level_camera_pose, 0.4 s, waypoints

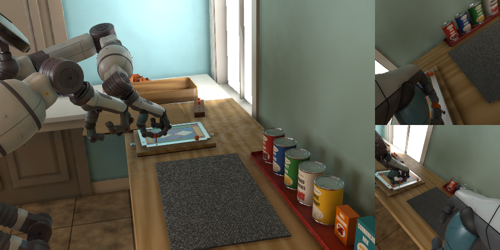R -242 420 1041, -8 98 15, 86 -1 51, 18, tips 24 31 134, 25 86 135, 9 54 92. L -154 580 1427, 4 100 1, -98 5 -19, 2, tips 24 -41 133, 27 -71 135, 8 -56 78. Camera 641, -2 35 94, 100 6 0
R439605510492598515586499551018t500500500i500500500m500500500 L461645607504600501402505481002t500500500i500500500m500500500

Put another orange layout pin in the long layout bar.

R439605510492599515586499551019 L462646607504600501402504481000t501493497i501508496
